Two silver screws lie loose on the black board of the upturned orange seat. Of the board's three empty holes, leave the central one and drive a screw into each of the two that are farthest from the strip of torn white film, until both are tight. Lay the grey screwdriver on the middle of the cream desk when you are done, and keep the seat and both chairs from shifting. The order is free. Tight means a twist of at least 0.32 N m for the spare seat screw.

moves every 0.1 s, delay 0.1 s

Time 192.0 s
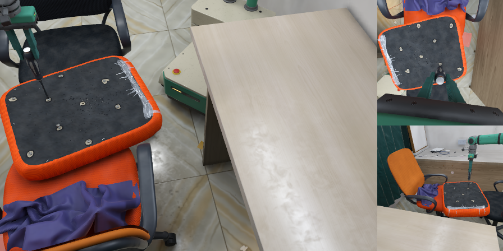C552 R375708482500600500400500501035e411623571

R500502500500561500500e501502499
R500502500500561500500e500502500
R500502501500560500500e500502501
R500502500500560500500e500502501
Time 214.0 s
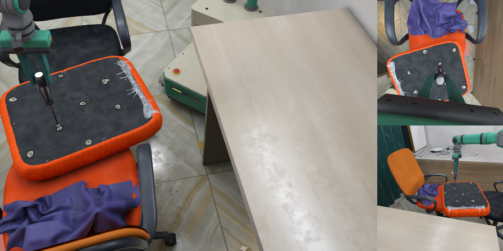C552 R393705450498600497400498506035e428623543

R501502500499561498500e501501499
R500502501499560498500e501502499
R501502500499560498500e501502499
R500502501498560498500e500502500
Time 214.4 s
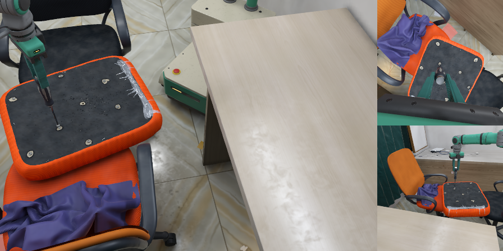C552 R393705450497600497442501581035e429623542

R500502501498559498500e500502500
R500502501498558497500e500502500
R501502500498559498500e500501500
R501502500499560498500e500502500
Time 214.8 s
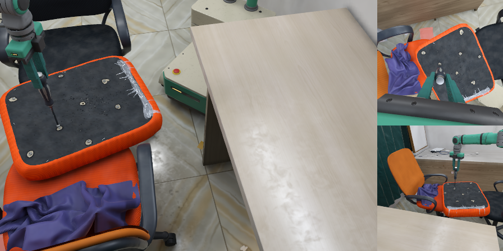C552 R393705450498600497536503593035e428623542

R501502500498559498500e500502500
R500502500498558498500e499502501
R500502500499543498500
R500502500499520499500
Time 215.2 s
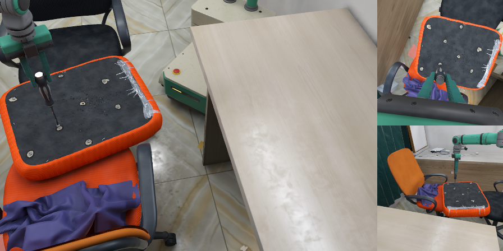C552 R393705450498600497591503541035e429623542

hold
R500502501500501500500
hold
R500500501501485500500
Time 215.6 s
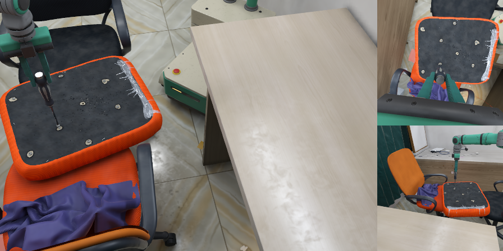C552 R393705450498600497593503537035e428624543

R500496501501461501500
R501495501501446502500e499495501
R501496500501442502500e500495500
R500498500502441502500e501498499
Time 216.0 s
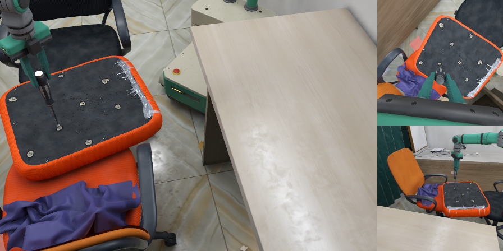C552 R393704451498600497556504583035e428623543

R500499500502441501500e501499499
R500499500501441501500e500499500
R500499500501441502500e499499501
R500499501501441502500e499499501
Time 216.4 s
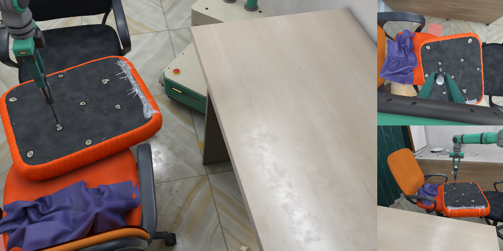C552 R393704451498600497460502592035e428622543

R500499500502440502500e500499500
R499499500502441502500e500499499
R500500500501443502500e500499499
R499500500501444501500e500499500
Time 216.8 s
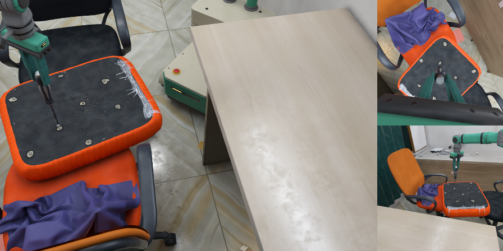C552 R393704451498600497407499537035e428622543

R499499500501444502500e500499500
R500499500501443502500e500499500
R499500500501443502500e500499500
R499500500501444502500e501500499
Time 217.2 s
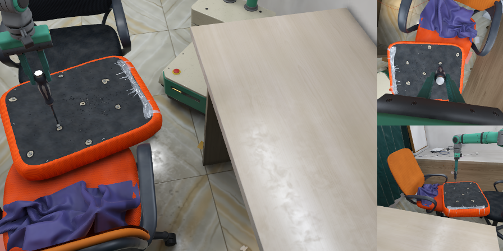C552 R393704451498600497416497446035e428622543

R500499499501444502500e500500499
R501499499501444502500
R500499500501444502500
R500500500501443502500e500499499
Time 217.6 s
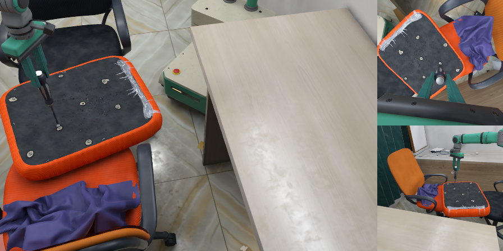C552 R393704450498600497474497403035e428622543

R500500500501443501500e501497498
R500500499501448501500e501498498
R500503500500468501500
R501506500500492501500
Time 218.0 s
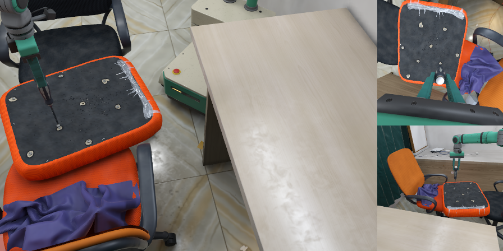C552 R393704450498600497550498413035e428621543

R499504500500521499500
R500502500499544498500
R500502501499555498500
R500502501499557498500e500500500
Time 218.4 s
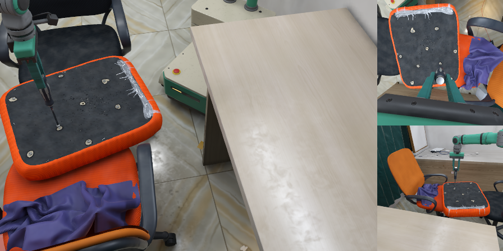C552 R393705451498600497503497400035e428623543

R500502500499558498500e500498499
R500502500499558499500
R500502501499557499500
R500502501499557498500
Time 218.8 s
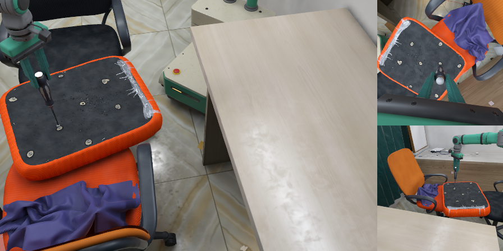C552 R393705451498600497434496425035e428623543

R500502501499558498500e500500499
R501502500499558498500e501498499
R501502500499557498500e501500499
R500502500499557498500e501502499
